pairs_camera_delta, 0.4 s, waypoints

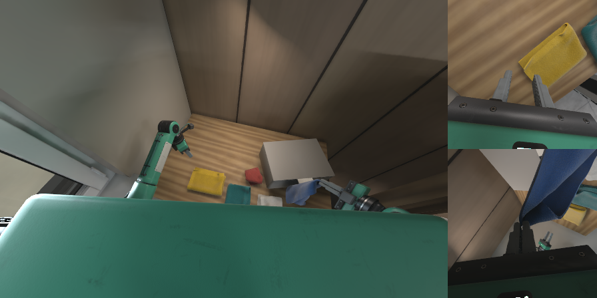R 394 135 588, -44 -34 83, -35 92 19, 2. L -196 21 841, 26 55 80, 47 65 -60, 36. Base. Head 3 58. Camera 1702, 0 -53 -85

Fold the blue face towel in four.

R: position x=-8 y=-22 z=-24 rotation rx=+15.8 ry=-2.2 rz=+2.7 grip=-2 | L: position x=+0 y=+0 z=+0 | head pan=-0.2 tilt=+0.0
